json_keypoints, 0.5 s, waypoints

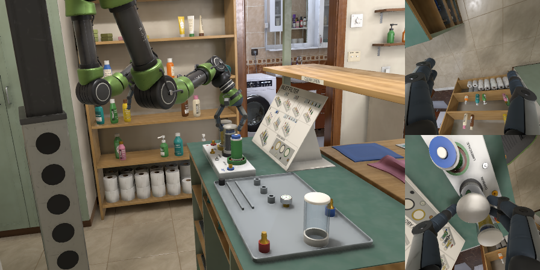R 540 -11 1006, -3 4 -100, -78 62 5, 51, tips 0 -34 145, 12 34 147, -12 34 147. L 344 462 1051, 17 10 -98, -78 62 -7, 126, tips 0 75 145, 12 -74 147, -12 -74 147. Base. Camera -161 -1171 1345, 43 86 -26, 89 -46 -5
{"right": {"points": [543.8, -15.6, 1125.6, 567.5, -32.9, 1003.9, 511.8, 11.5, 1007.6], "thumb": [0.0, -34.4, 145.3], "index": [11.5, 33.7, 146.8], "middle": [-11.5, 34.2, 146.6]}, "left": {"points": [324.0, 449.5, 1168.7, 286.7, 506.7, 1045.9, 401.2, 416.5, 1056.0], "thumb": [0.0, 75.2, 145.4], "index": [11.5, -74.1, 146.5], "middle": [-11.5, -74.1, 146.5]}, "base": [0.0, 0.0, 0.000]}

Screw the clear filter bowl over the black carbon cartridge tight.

{"right": {"points": [541.2, -17.0, 1125.8, 547.6, -38.7, 1004.7, 532.5, 14.7, 1007.1], "thumb": [0.0, -25.2, 143.3], "index": [11.5, 26.3, 145.9], "middle": [-11.5, 27.8, 145.6]}, "left": {"points": [324.3, 449.8, 1168.5, 286.9, 507.0, 1045.8, 401.3, 416.8, 1055.7]}, "base": [-0.2, -0.1, 0.000]}
